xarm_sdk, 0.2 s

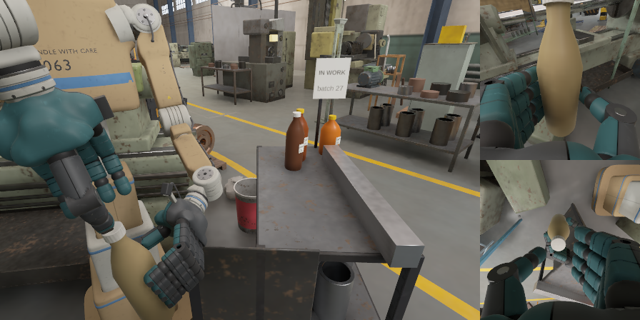R 678 -27 310, 1 20 -98, -100 1 0, 50, tips 0 -40 180, 43 36 183, 14 36 183, -14 36 183, -43 36 183. L 677 20 119, 56 -77 -29, -82 -55 -12, 63, tips 0 46 180, 43 -43 183, 14 -43 183, -14 -43 183, -43 -43 183. Camera 1091 -9 539, -78 47 -42, 52 85 -2
right.set_servo_cartesian([678.4, -26.7, 309.9, -179.7, 11.3, -90.5])
right.set_gripper_position(271)
right.move_thumb(0.0, -39.8, 180.3)
right.move_index(42.7, 36.0, 183.4)
right.move_middle(14.2, 36.0, 183.4)
right.move_ring(-14.2, 36.0, 183.4)
right.move_little(-42.7, 36.0, 183.4)
left.set_servo_cartesian([677.4, 19.6, 118.7, -157.7, -71.7, -77.4])
left.set_gripper_position(345)
left.move_thumb(0.0, 46.1, 179.9)
left.move_index(42.7, -43.1, 183.4)
left.move_middle(14.2, -43.2, 183.4)
left.move_ring(-14.2, -43.2, 183.4)
left.move_little(-42.7, -43.1, 183.4)

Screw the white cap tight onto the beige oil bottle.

right.set_servo_cartesian([678.3, -25.1, 303.2, -179.3, 11.5, -89.6])
right.set_gripper_position(270)
right.move_thumb(0.0, -39.6, 180.4)
right.move_index(42.7, 36.2, 183.4)
right.move_middle(14.2, 36.2, 183.4)
right.move_ring(-14.2, 36.2, 183.4)
right.move_little(-42.7, 36.2, 183.4)
left.set_servo_cartesian([676.5, 20.0, 119.2, -158.0, -71.7, -77.2])
left.set_gripper_position(266)
left.move_thumb(0.0, 26.1, 175.8)
left.move_index(42.7, -33.7, 181.6)
left.move_middle(14.2, -33.7, 182.5)
left.move_ring(-14.2, -33.7, 182.5)
left.move_little(-42.7, -33.7, 181.6)
